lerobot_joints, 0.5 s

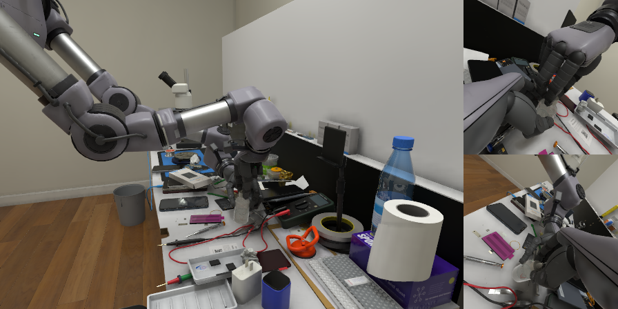R joints 29 -7 74 30 -97 -79, 541 -111 88, 1 -1 -100, 4 100 -1, 14, tips 17 28 124, 22 60 126, 5 54 124, -11 40 59, -27 38 54. L joints 33 -14 40 60 -59 -25, 539 -105 47, -36 -79 -50, -91 42 -1, 31, tips 21 -24 124, 23 -71 126, 5 -68 125, -12 -43 56, -28 -40 50. Torso joints 492. Base. Camera 319 -733 378, 28 92 -28, 96 -29 -1
{"right_j1.pos": 28.9, "right_j2.pos": -7.3, "right_j3.pos": 73.8, "right_j4.pos": 30.4, "right_j5.pos": -97.3, "right_j6.pos": -79.0, "right_grip.pos": 15, "right_thumb_x.pos": 17.3, "right_thumb_y.pos": 27.9, "right_thumb_z.pos": 124.2, "right_index_x.pos": 21.6, "right_index_y.pos": 60.3, "right_index_z.pos": 125.9, "right_middle_x.pos": 5.0, "right_middle_y.pos": 54.3, "right_middle_z.pos": 124.4, "right_ring_x.pos": -11.5, "right_ring_y.pos": 40.2, "right_ring_z.pos": 59.4, "right_little_x.pos": -27.2, "right_little_y.pos": 37.9, "right_little_z.pos": 54.2, "left_j1.pos": 33.0, "left_j2.pos": -13.9, "left_j3.pos": 39.9, "left_j4.pos": 60.2, "left_j5.pos": -59.1, "left_j6.pos": -24.9, "left_grip.pos": 32, "left_thumb_x.pos": 20.8, "left_thumb_y.pos": -23.8, "left_thumb_z.pos": 123.8, "left_index_x.pos": 22.6, "left_index_y.pos": -71.1, "left_index_z.pos": 125.6, "left_middle_x.pos": 5.0, "left_middle_y.pos": -68.1, "left_middle_z.pos": 124.7, "left_ring_x.pos": -11.8, "left_ring_y.pos": -42.8, "left_ring_z.pos": 55.7, "left_little_x.pos": -27.7, "left_little_y.pos": -40.0, "left_little_z.pos": 50.4, "t1.pos": 491.8, "forward.pos": 0.0, "left.pos": 0.0, "turn_left.pos": 0.0}

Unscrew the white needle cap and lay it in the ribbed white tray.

{"right_j1.pos": 50.6, "right_j2.pos": -10.1, "right_j3.pos": 33.4, "right_j4.pos": 22.7, "right_j5.pos": -108.1, "right_j6.pos": -126.4, "right_grip.pos": 0, "right_thumb_x.pos": 14.5, "right_thumb_y.pos": 37.5, "right_thumb_z.pos": 122.1, "right_index_x.pos": 20.7, "right_index_y.pos": 51.1, "right_index_z.pos": 122.1, "right_middle_x.pos": 5.0, "right_middle_y.pos": 51.1, "right_middle_z.pos": 122.5, "right_ring_x.pos": -11.5, "right_ring_y.pos": 41.5, "right_ring_z.pos": 56.3, "right_little_x.pos": -27.5, "right_little_y.pos": 39.9, "right_little_z.pos": 50.6, "left_j1.pos": 32.8, "left_j2.pos": -13.9, "left_j3.pos": 39.5, "left_j4.pos": 59.7, "left_j5.pos": -59.1, "left_j6.pos": -24.6, "left_grip.pos": 16, "left_thumb_x.pos": 23.6, "left_thumb_y.pos": -70.6, "left_thumb_z.pos": 99.9, "left_index_x.pos": 19.9, "left_index_y.pos": -43.4, "left_index_z.pos": 115.7, "left_middle_x.pos": 5.0, "left_middle_y.pos": -48.1, "left_middle_z.pos": 116.6, "left_ring_x.pos": -11.7, "left_ring_y.pos": -42.8, "left_ring_z.pos": 55.6, "left_little_x.pos": -27.3, "left_little_y.pos": -39.2, "left_little_z.pos": 51.0, "t1.pos": 491.3, "forward.pos": 0.0, "left.pos": 0.0, "turn_left.pos": 0.0}
